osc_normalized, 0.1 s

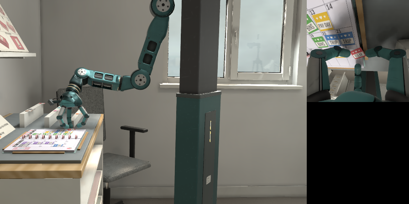R 336 308 889, -16 11 -98, -9 -99 -9, 41, tips 0 -29 137, 25 15 137, -25 15 137. Base. Camera -799 1478 1205, 52 -84 -12, -85 -53 2

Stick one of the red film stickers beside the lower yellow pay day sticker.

[-0.003, -0.001, -0.009, 0.000, 0.000, 0.000, 0.44, 0.000, 0.000, 0.000, 0.000, 0.000, 0.000, 0.000, 0.000, 0.000, 0.000, 0.000, 0.000]
